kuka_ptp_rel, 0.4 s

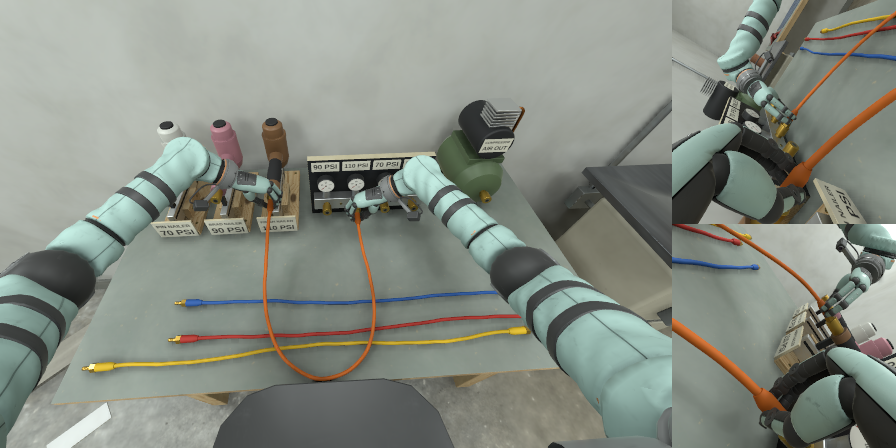R joints 49 22 -30 53 105 -76 -58, 563 -91 75, 16 16 -97, 5 98 17, 9, tips 16 30 104, 21 51 106, 7 52 105. L joints 52 37 -40 65 118 -75 -53, 560 134 139, 17 -16 -97, -3 99 -17, 9, tips 13 -31 103, 20 -52 106, 6 -53 106. Torso joints 338. Base. Head -3 49. Camera 83 -4 643, 63 -3 -78, -5 -100 0

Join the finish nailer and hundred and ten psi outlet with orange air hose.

R: PTP_REL {A1 -3.47, A2 2.31, A3 -0.86, A4 8.29, A5 -1.34, A6 0.53, A7 4.36}
R: GRIP(0.0)
L: PTP_REL {A1 -2.17, A2 2.24, A3 -0.14, A4 6.00, A5 -1.25, A6 1.41, A7 2.63}
L: GRIP(0.2)
SET_base({forward 0.5, left 0.0, turn_left 0.00})
